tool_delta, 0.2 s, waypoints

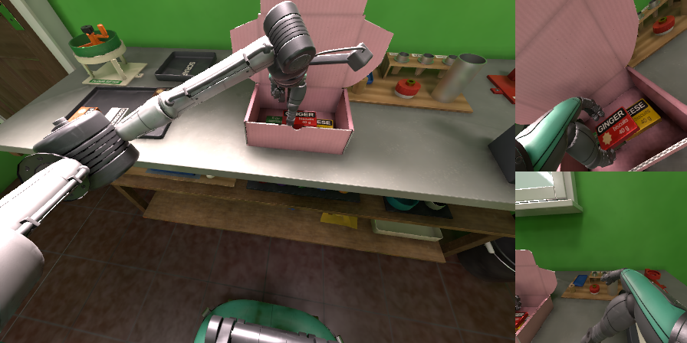R 428 147 257, -55 69 47, 40 -27 87, 96, tips 15 -12 123, 23 106 124, 6 106 125, -10 40 66, -21 39 60. L 70 309 401, -1 100 -1, -18 -1 -98, 62, tips 15 -8 124, 24 -85 125, 6 -85 125, -10 -41 64, -22 -39 58. Base. Head 10 41. Camera 363, -3 80 59, 100 4 0

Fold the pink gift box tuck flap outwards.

R500500500t500500500i499500500m499500500r500500500l500500500 L501502456501501500501t500500500i500500500m500500500r500500501l500500501 B500500500
